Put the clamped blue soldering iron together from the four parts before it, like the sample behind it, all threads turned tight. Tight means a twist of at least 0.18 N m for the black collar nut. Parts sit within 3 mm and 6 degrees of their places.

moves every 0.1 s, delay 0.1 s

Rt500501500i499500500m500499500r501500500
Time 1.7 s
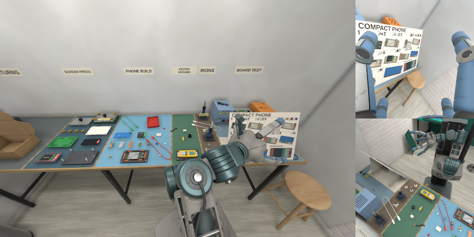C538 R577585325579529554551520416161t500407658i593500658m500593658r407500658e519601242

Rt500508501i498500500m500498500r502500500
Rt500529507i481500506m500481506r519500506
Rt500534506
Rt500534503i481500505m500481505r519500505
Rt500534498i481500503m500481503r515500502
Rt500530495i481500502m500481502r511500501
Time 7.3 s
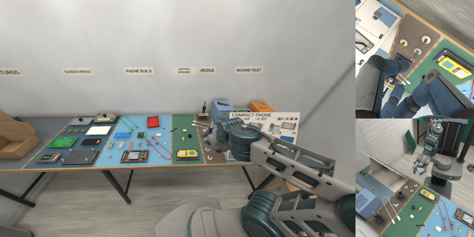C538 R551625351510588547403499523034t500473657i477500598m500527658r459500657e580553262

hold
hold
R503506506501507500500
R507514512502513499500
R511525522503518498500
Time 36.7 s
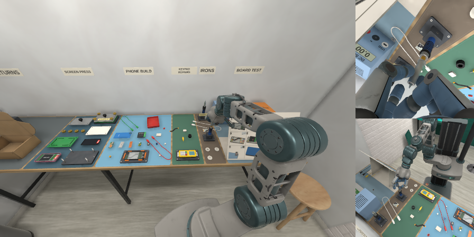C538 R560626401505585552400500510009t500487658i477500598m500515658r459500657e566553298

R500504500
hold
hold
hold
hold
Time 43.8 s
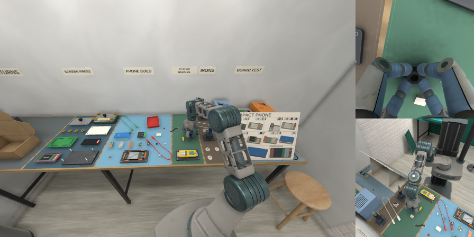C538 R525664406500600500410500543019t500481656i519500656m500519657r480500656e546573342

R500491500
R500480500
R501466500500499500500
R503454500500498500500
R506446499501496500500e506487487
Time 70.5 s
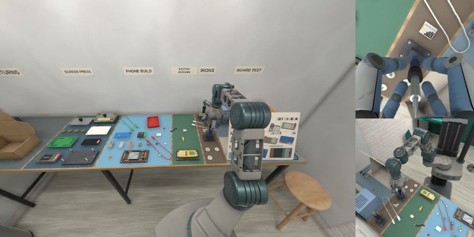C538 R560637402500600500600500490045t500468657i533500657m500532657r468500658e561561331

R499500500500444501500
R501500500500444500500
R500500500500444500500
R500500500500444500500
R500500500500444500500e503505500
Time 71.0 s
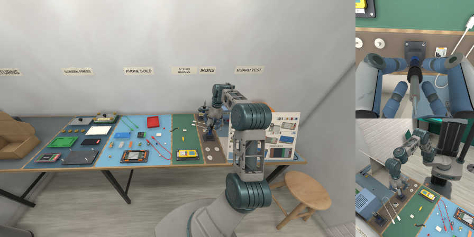C538 R560637402500600500558500581045t500468658i533500657m500532657r468500658e562563330

R500500500500444500500
R500500500500444500500
R500500500500444500500
R500500500500444500500
R500500500500444500500
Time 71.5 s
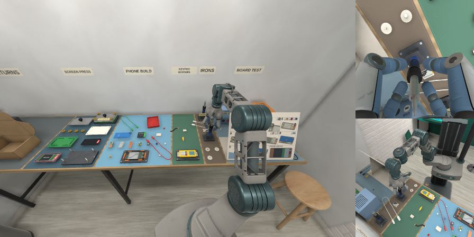C538 R560637402500600500459500591045t500468658i533500657m500532657r468500658e563564330

R499500500500444500500
R499500500500448500500e501504499
R500500500501467500500
hold
R500500500500498500500
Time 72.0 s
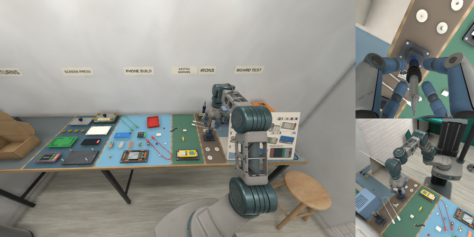C538 R560637402500600500403500525045t500468658i533500657m500532657r468500658e564565330

hold
hold
R499500500500501500500t500506500i495500501m500495501r506500500
Rt500512500i489500501m500489501r512500500
R500500500500502500500t500512500i488500500m500489500r512500500
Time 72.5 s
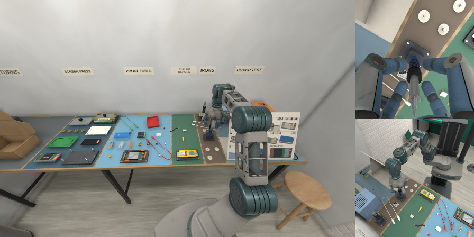C538 R560637402500600500403500523040t500471658i531500658m500530657r470500658e564565330

R500499500500506500500t500506500i494500500m500494500r506500500
R500499500500523500500i497500499m500497499
R500500500500541500500t500507496i491500495m500491495r510500495
R500500500500551500500t500513493i482500491m500482491r518500490
R500500500500553500500t500517491i477500487m500477487r524500486e500500500
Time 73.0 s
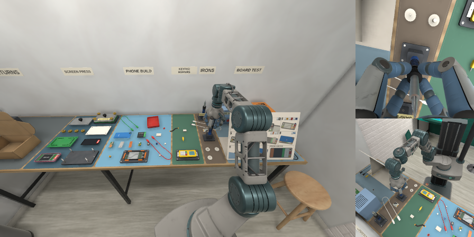C538 R560637402500600500421500562022t500480657i520500656m500520656r479500657e563564330

R500500500500553500500t500518490i475500485m500474485r526500484
R500500499500552500500t500519489i472500483m500472482r529500482
R500500500499552500500t500519489i472500482m500471481
R500500500499553500500t500520489i471500482m500470481r530500481
R500500500500553500500i470500481m500469480r531500480
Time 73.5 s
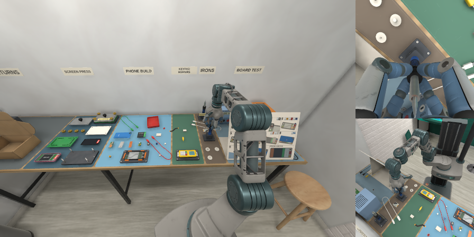C538 R560637402500600500507500600019t500481656i519500656m500519656r481500656e563564330

R500500499500553500500t500521488i470500480e501499499
R500500499500553500500
R500500499500552500500
R500500499500552500500
R500500499500553500500
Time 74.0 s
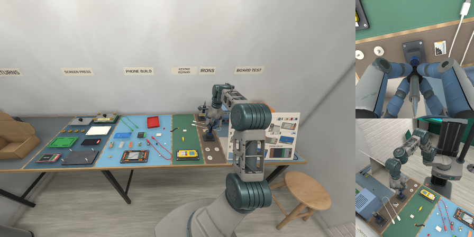C538 R560638402500600500587500550019t500481656i519500656m500519656r481500656e562563330

R500500499500553500500e500500500
R500500499500551500500
R500500499500542500500
R500500499500533500500
R500500499500529500500
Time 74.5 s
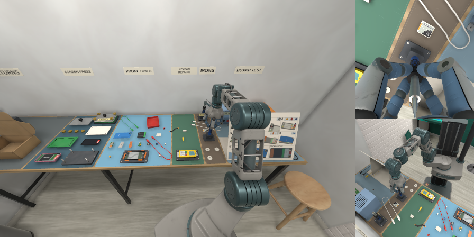C538 R560638402500600500594500466019t500481656i519500656m500519656r481500656e561562330

R500500499500528500500
R500500499500528500500
R500500499500528500500
R499500499500528500500
R500500499500527500500
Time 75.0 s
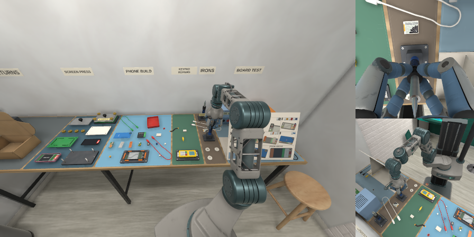C538 R560638402500600500565500424019t500481656i519500656m500519656r481500656e560561331

R500500499500521500500
R499500499500514500500
R499500499500511500500
R500500500500498500500
hold
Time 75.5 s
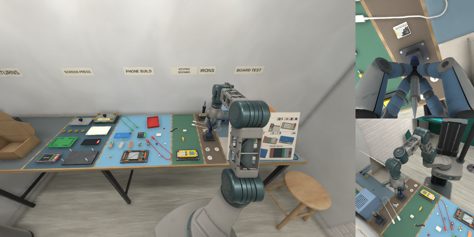C538 R560638402500600500542500409019t500481656i519500656m500519656r481500656e560560331

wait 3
Rt500514493i478500487m500477487r523500487
Rt500504498i493500497m500493497r507500497
Rt500499500i501500500m500501500r499500500
Rt500497500i503500500m500503500r497500500
Rt500495500i505500500m500505500r495500500
Rt500483500i517500500m500517500r483500500
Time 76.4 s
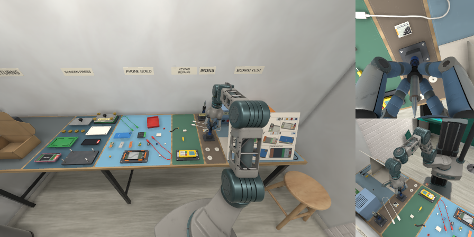C538 R560638402500600500546500411025t500478656i521500656m500522656r478500657e560560331

Ri517500501m500517501
Rt500489501i512500501m500512501r488500501
Rm500504501r496500501
hold
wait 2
R500497500
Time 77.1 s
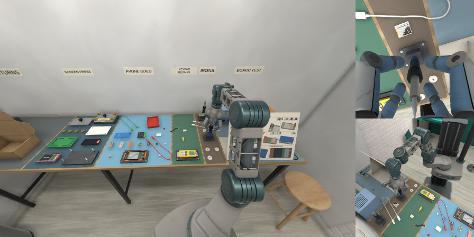C538 R560638402500600500546500411056t500462657i537500657m500537658r463500658e560560331

R500489500
R500479500
R500466499
R499455498501500499500
R497451494506500498500
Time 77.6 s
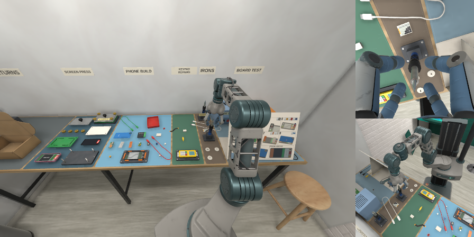C538 R560626402500600501546501411056t500462657i537500657m500537658r463500658e559559330

R494454487511500496500
R491465478517500493500
R489478472521500491500
R492489473520500492500
R494495479517500493500
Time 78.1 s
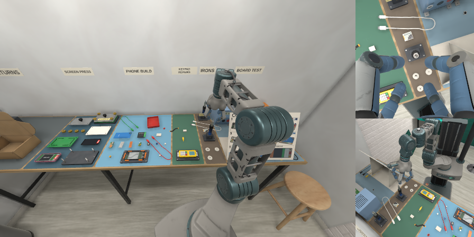C538 R556607393510595529547521414056t500462657i537500657m500537658r463500658e556552308

R496499490509500496500
hold
R500500500500500500500
hold
hold
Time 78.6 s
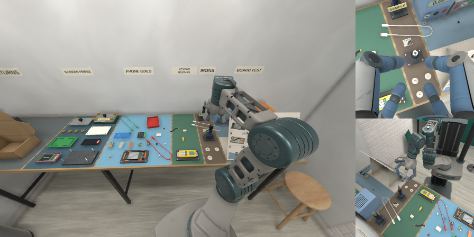C538 R555606389515590540548529417056t500462657i537500657m500537658r463500658e558552295

hold
hold
hold
hold
hold
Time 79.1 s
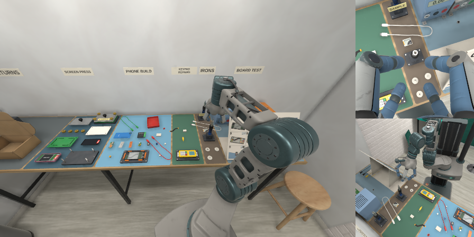C538 R555606389515590540548529417056t500462657i537500657m500537658r463500658e559552295

hold
hold
hold
hold
hold
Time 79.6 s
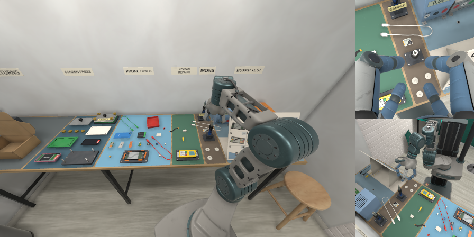C538 R555606389515590540548529417056t500462657i537500657m500537658r463500658e559552295

done
